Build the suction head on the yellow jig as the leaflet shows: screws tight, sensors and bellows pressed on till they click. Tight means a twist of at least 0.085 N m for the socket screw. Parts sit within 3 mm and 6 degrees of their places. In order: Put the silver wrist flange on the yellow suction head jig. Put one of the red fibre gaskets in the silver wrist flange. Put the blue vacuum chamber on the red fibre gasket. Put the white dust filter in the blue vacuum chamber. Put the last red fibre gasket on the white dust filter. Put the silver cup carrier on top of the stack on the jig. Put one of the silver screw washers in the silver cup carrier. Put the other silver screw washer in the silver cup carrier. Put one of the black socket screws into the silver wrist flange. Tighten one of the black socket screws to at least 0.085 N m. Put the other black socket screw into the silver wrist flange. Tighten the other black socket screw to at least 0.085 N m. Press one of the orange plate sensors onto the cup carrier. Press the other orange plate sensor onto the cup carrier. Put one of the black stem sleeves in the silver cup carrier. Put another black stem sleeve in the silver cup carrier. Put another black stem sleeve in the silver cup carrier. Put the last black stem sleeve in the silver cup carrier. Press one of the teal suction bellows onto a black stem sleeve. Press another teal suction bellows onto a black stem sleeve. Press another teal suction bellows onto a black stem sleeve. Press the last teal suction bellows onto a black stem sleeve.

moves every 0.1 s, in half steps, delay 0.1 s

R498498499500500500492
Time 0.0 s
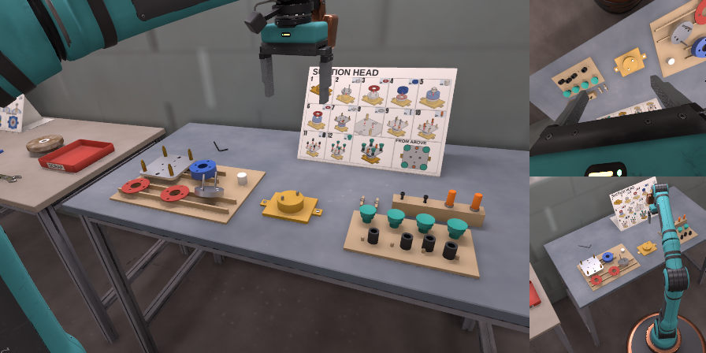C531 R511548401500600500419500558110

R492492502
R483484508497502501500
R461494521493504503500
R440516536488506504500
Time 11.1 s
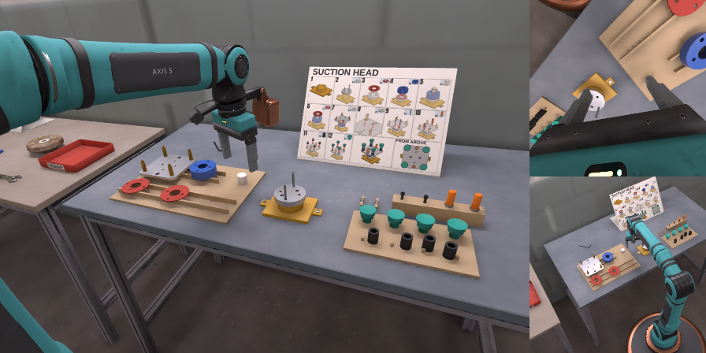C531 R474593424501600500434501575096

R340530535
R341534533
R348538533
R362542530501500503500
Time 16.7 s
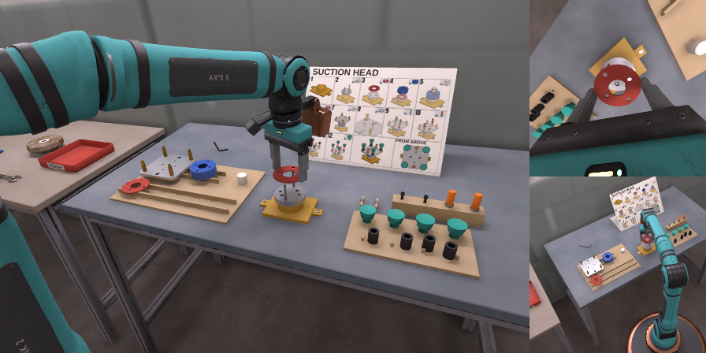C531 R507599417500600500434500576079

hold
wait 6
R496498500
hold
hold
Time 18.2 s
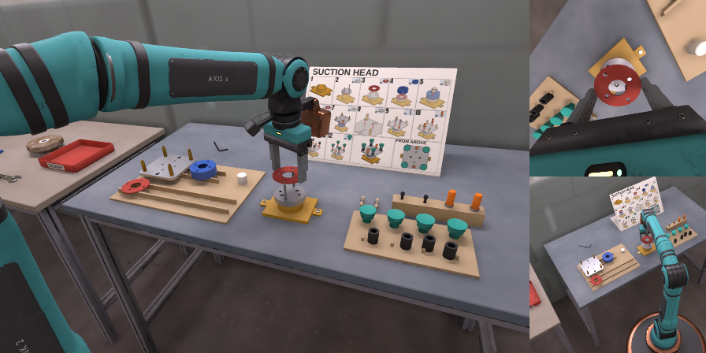C531 R507600417500600500434500576079

R498518499
R498528499
R498540499
R498548499
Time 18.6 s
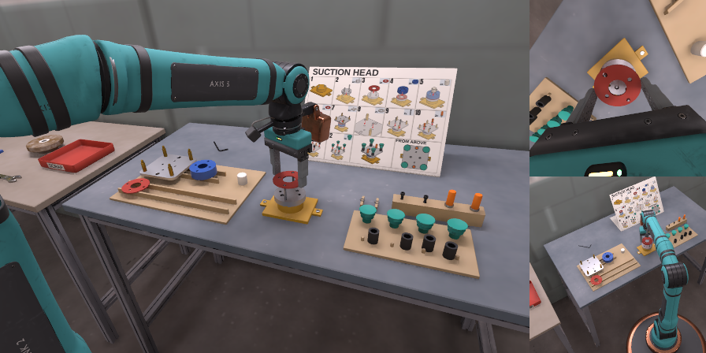C531 R507604417500600500434500576079

R498546499
R498536499
R498524499
hold
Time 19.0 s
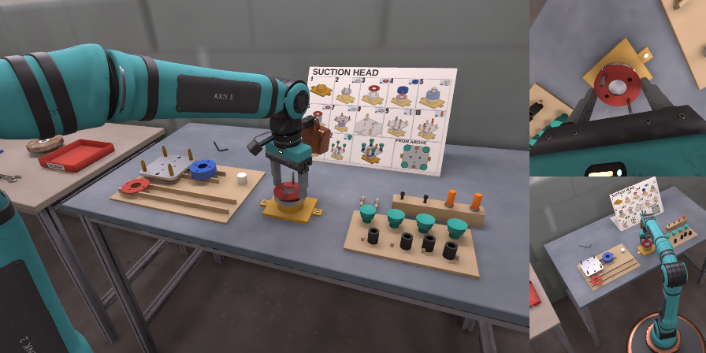C531 R507612417500600500434500576079

hold
hold
R498498499500500500521
hold
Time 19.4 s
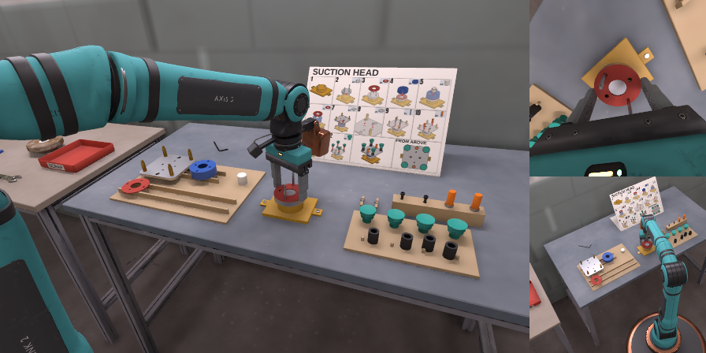C531 R507613417500600500434500576080

hold
hold
R498494499
R498474499
R494450501
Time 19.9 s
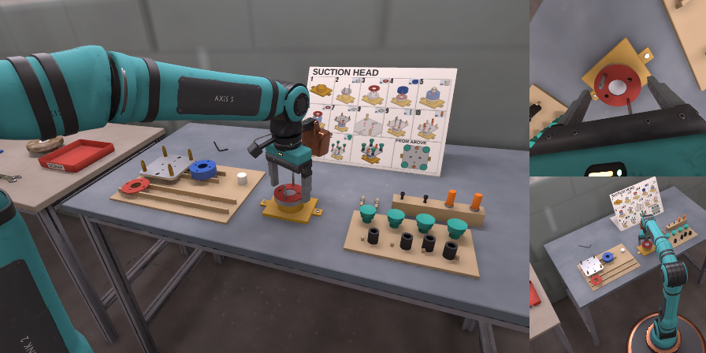C531 R507613417500600500434500576100

R482424510
R465412523
R436418543
R411434560
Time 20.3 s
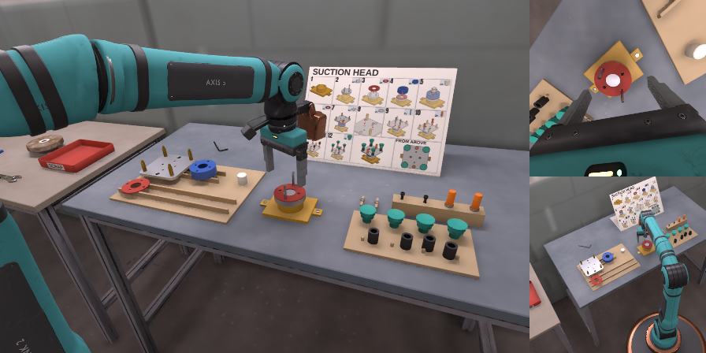C531 R503600419500600500434500576100

R386456578
R371476587
R362494594
R360506594
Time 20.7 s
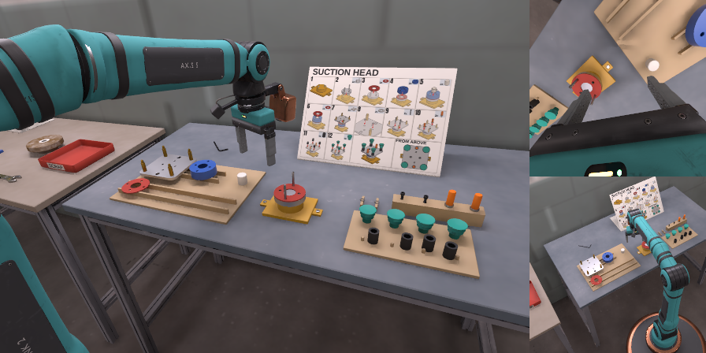C531 R485593432501600500434501576100

R360516594
R360522594
R366528591
R376532583
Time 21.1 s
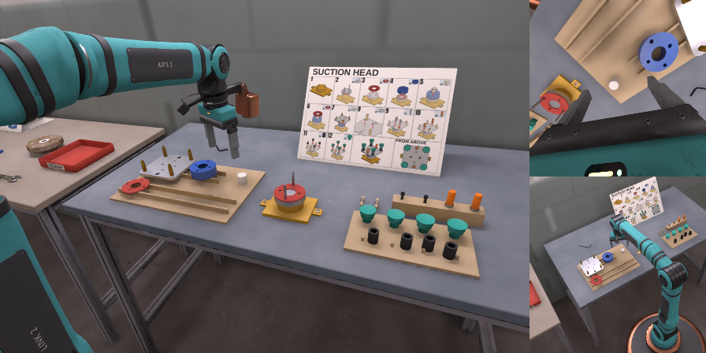C531 R464595447501600500434501576100

R401534566
R429538546
R461538525
R485536509
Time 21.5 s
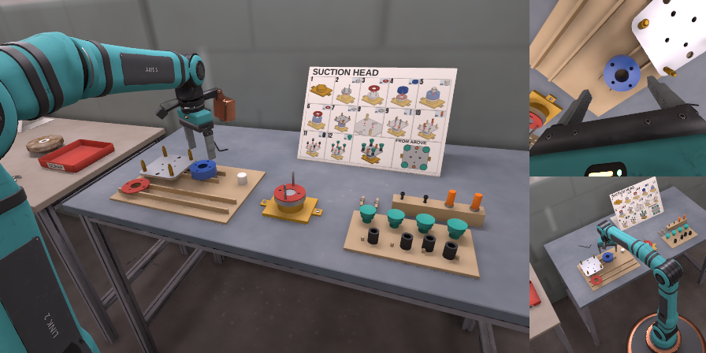C531 R445602460501600500434501576100

R496528502
R501518498
hold
hold
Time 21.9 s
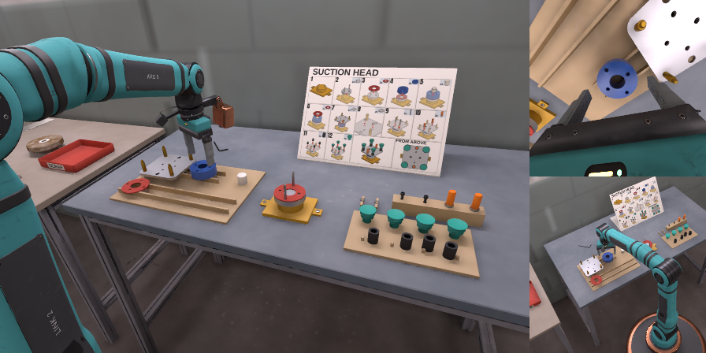C531 R444607461500600500434500575100

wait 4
R502498497
hold
hold
hold
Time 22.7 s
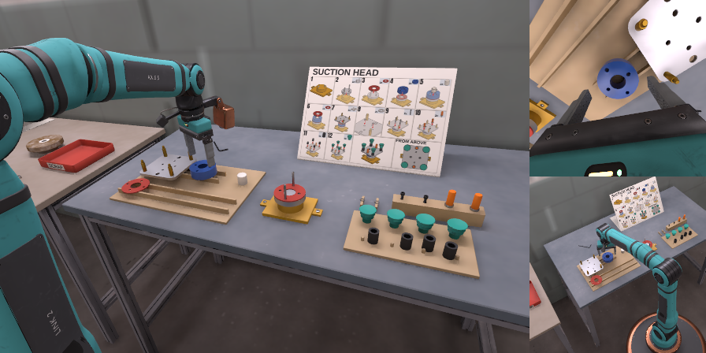C531 R444607461500600500434500576100

R499520497
R500542496
R500554496
R501544498
R499526497
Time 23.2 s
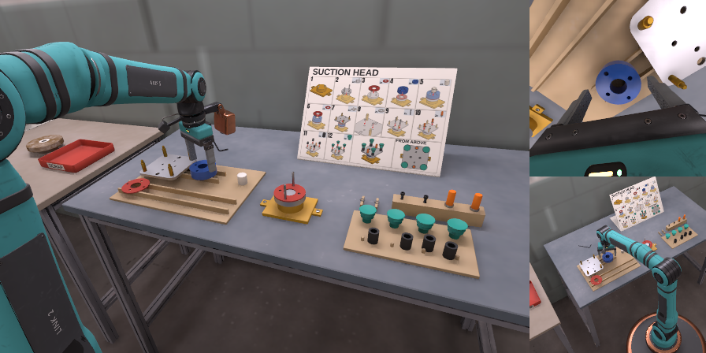C531 R444613461500600500434500576100

hold
hold
hold
R501498498500500500460
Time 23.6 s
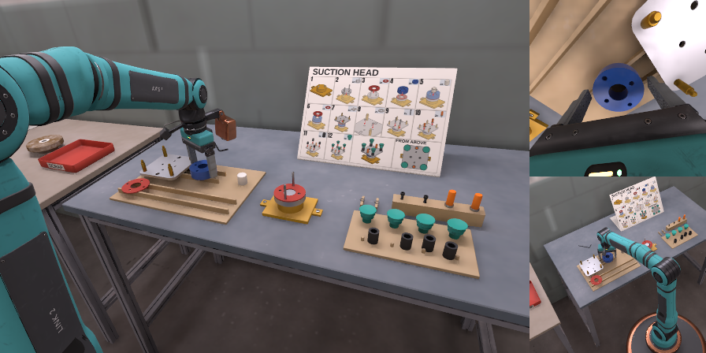C531 R444616461500600500434500576100

R501498498500500500460
R501498498500500500460
R499498497500500500490
R499494497500500500490
R499476497500500500490
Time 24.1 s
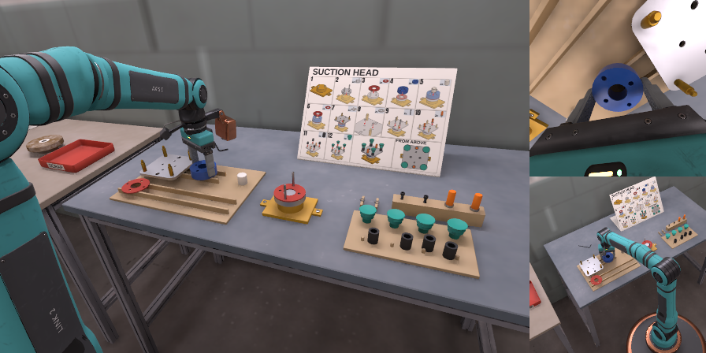C531 R444616461500600500434500576079

R502454497
R511436490
R526428481
R557432457
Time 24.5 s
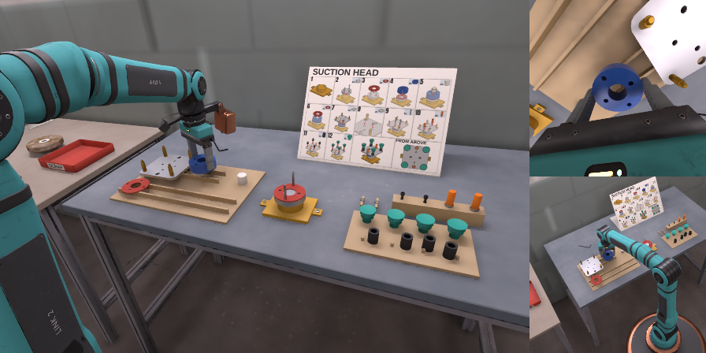C531 R445610460500600500434500576079

R588434437
R614442418
R628448407
R634456404
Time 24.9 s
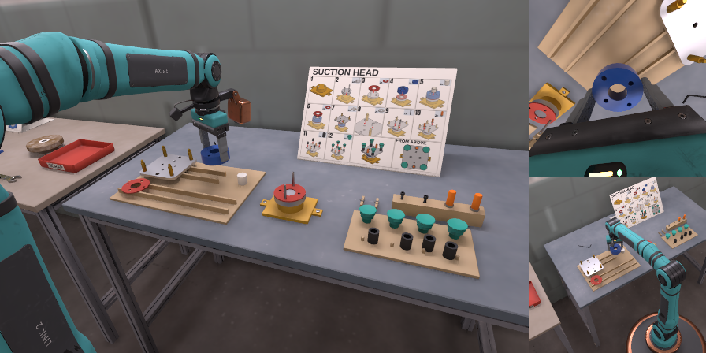C531 R460599450500600500434500576079

R638462402
R641468401
R639472400
R634476404
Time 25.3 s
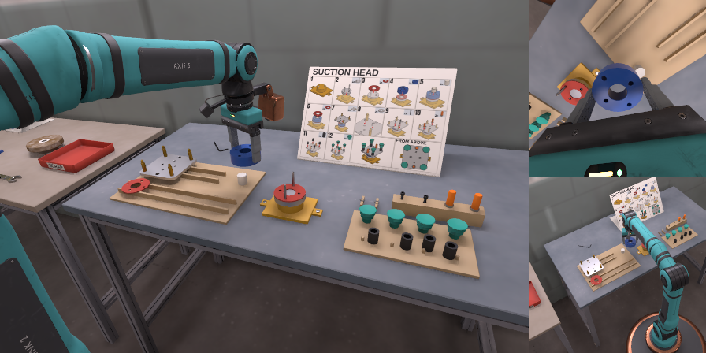C531 R483594433500600500434499576079

R624482410
R601496428
R573510446
R541522469
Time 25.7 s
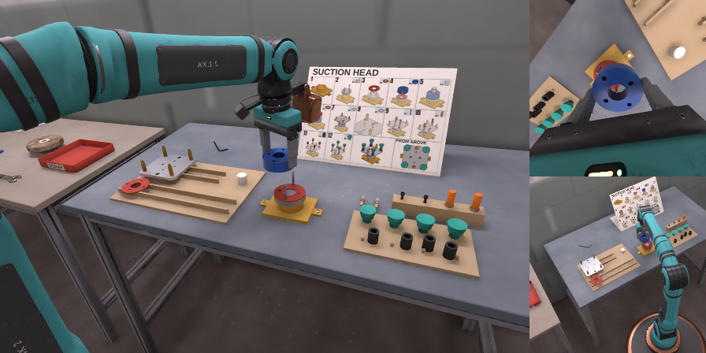C531 R503592419500600500434499576079

R518528485
R503524495
R498514499
R498506499
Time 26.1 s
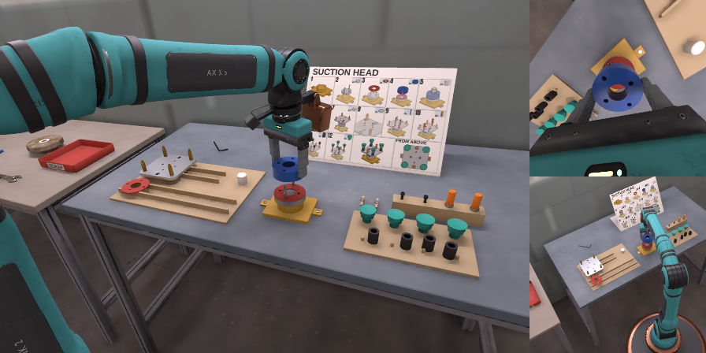C531 R507596416500600500434500576079

hold
hold
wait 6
R496496500
hold
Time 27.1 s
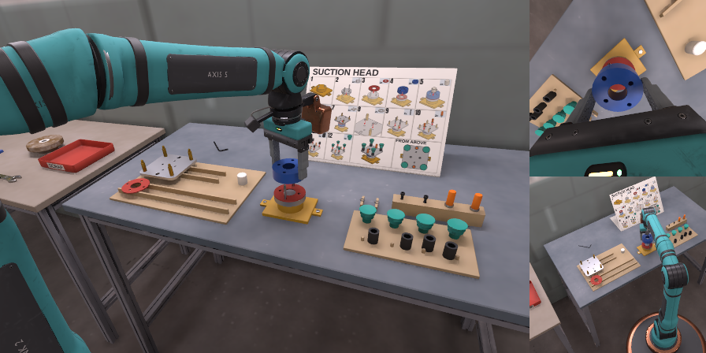C531 R507597416500600500434500576079

hold
hold
hold
R498502499
R500506500
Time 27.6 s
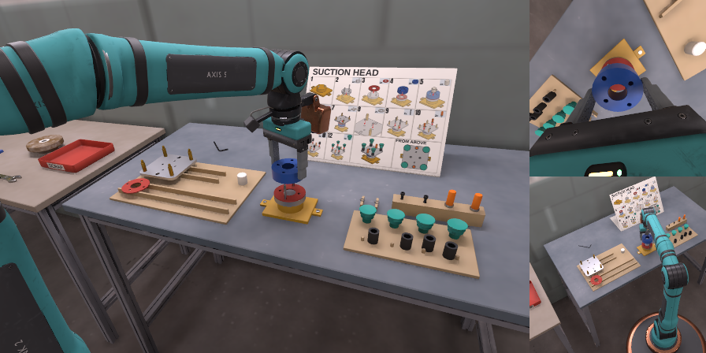C531 R506597416500600500434500576079

R500512500
R498516499
R498526499
R498536499
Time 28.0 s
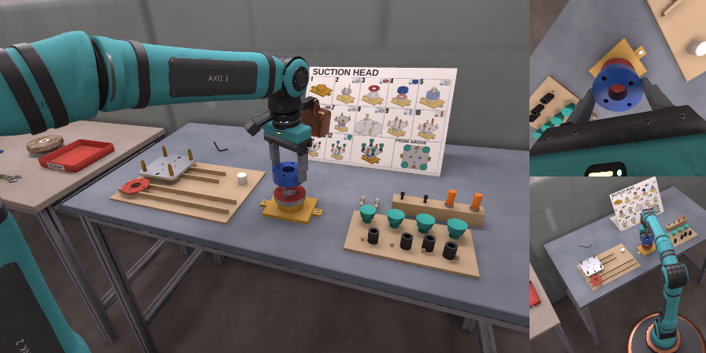C531 R507600417500600500434500576079

R498542499
R498542499
R498532499
R498520499
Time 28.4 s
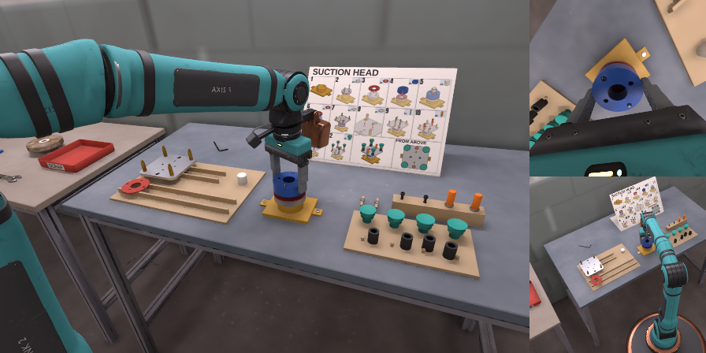C531 R507608417500600500434500576079

hold
R498500499
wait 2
R498502499501500498515
hold
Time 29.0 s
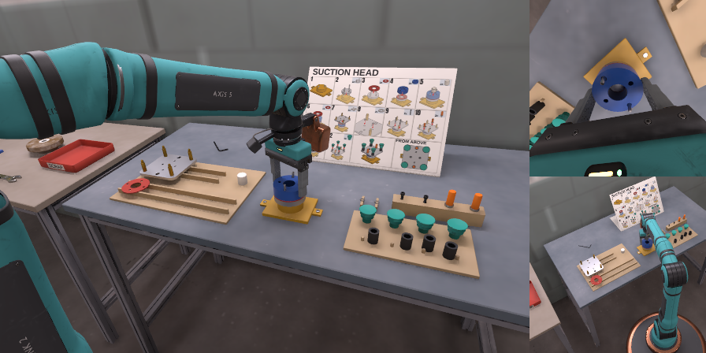C531 R507610417500600500434500576079

hold
R498498499500500500500
R498484499
R498462499
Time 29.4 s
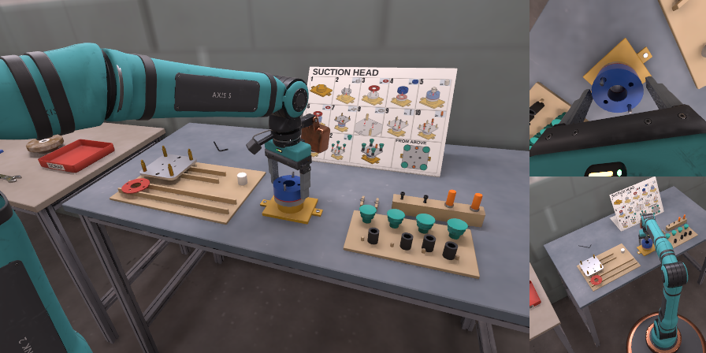C531 R507610417501600500434500576094

R493442503
R484434511
R463442534
R436454562
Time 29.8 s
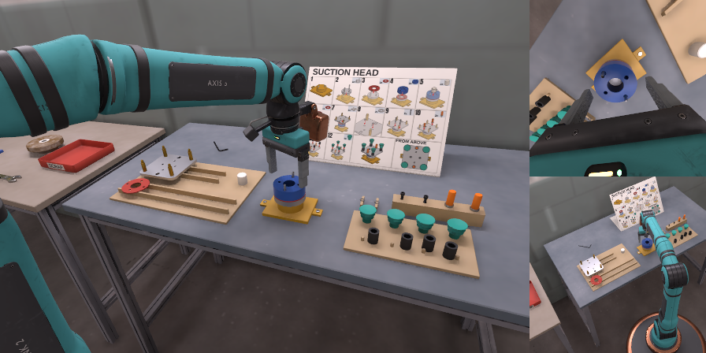C531 R505601418501600500434500576094

R408474589
R387492607
R381510612
R385522610
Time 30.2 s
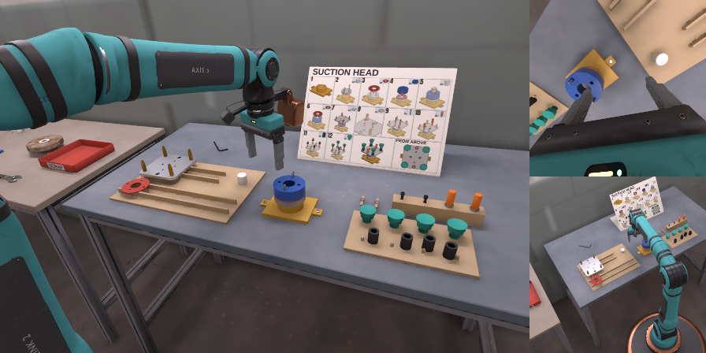C531 R490597433501600500434501575094

R405532589501500503500
R433542562
R463548534
R484546514
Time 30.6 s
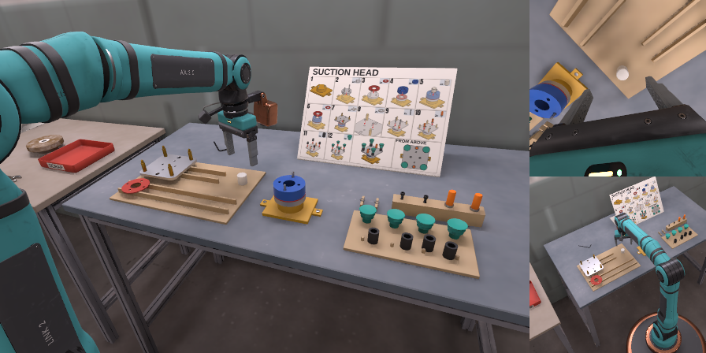C531 R475603448501600499434501575094

R494538501
R498526499
R499514497
hold
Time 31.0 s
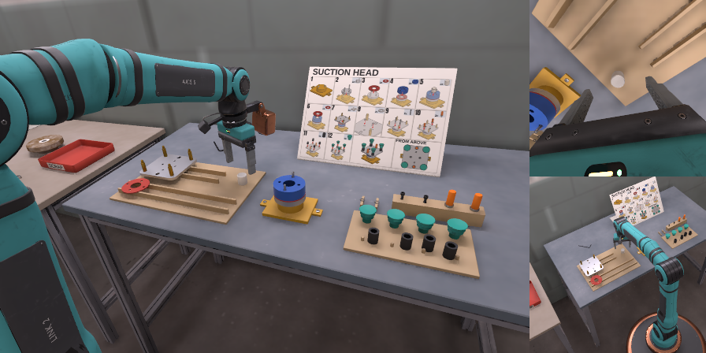C531 R474610449500600500434500575094

hold
hold
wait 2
R501514498500500500460
R501530498500500500460
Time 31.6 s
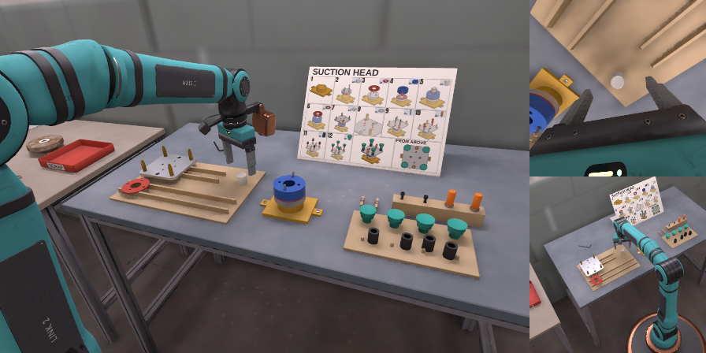C531 R474610449500600500434500575094

R501538498500500500460
R498530499500500500479
R498516499
hold
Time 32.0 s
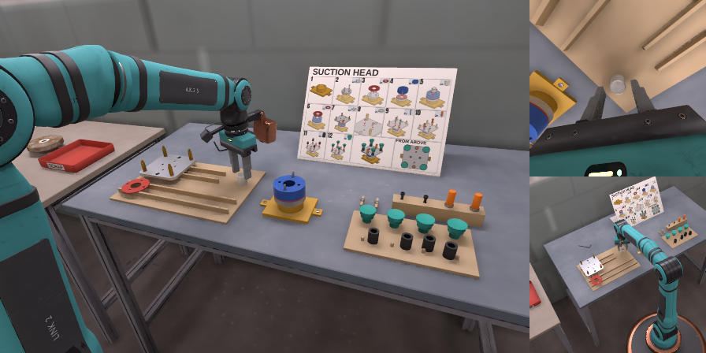C531 R474616449500600499434500576046

hold
hold
R499498497501500498460
R499498497501500498460
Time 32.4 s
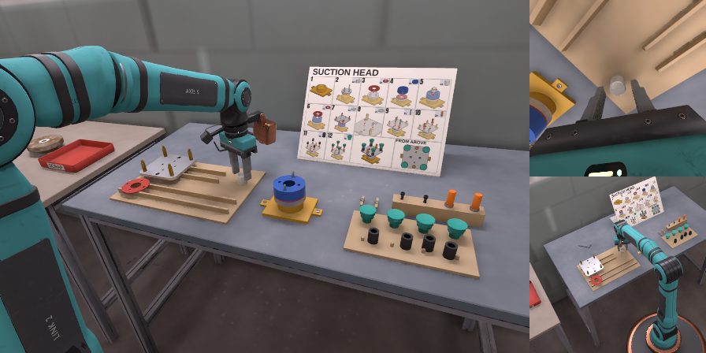C531 R474617449500600500434500576035

R499498497500500500473
hold
R501494498
R501474498
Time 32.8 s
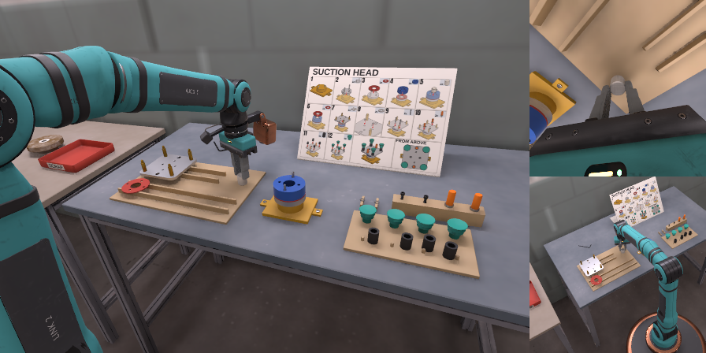C531 R474617449500600499434500576026

R501452498
R504430493
R515422483
R541420457
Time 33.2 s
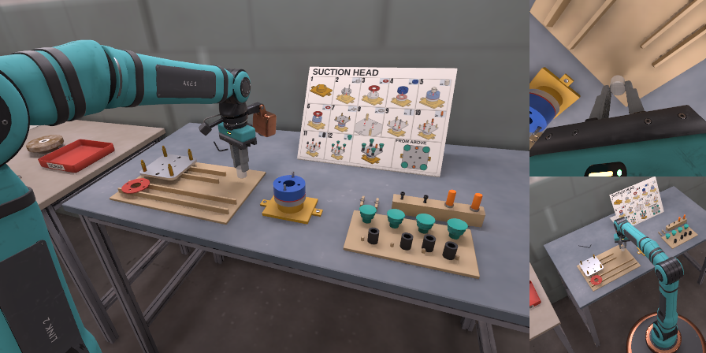C531 R475609448500600500434500576026

R568422432
R595430403
R609438391
R614454387
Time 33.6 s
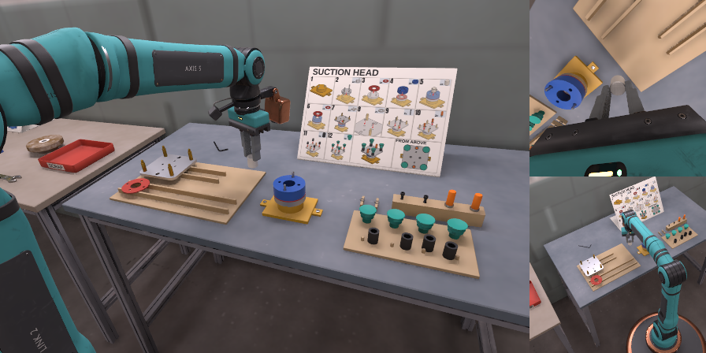C531 R486596437500600500434500576026

R609466391
R588488411
R563506436
R535522463
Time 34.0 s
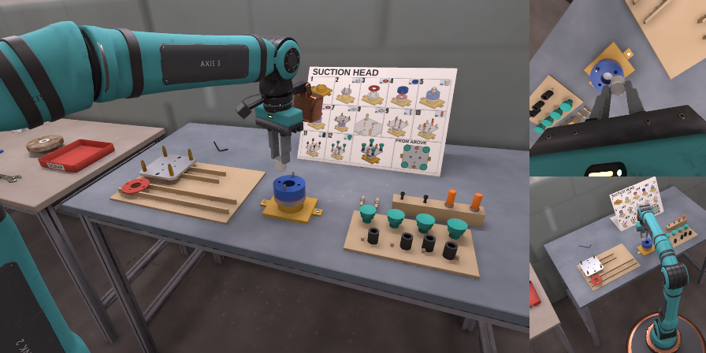C531 R504591420499600500435499576026

R515530483
R503526495
R498518499
R498508499
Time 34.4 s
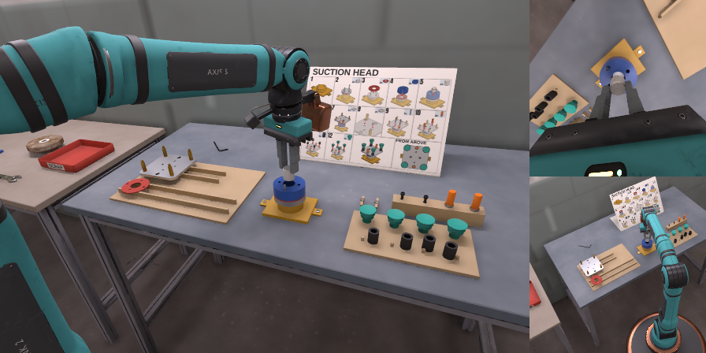C531 R507596416500600500434500575026

hold
hold
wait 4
R497504501
R497508501
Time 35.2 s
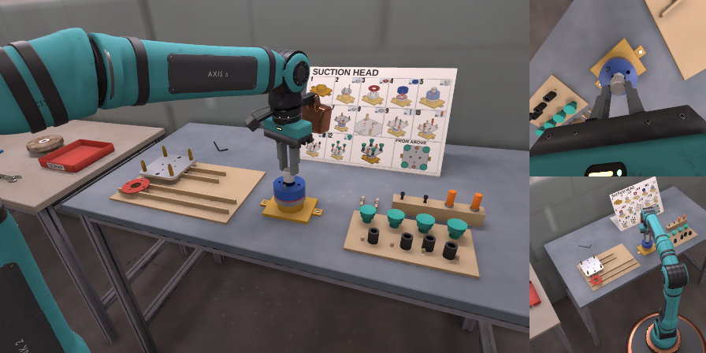C531 R507597416500600500434500576026

R497514501
R498518499
R498526499
R498534499
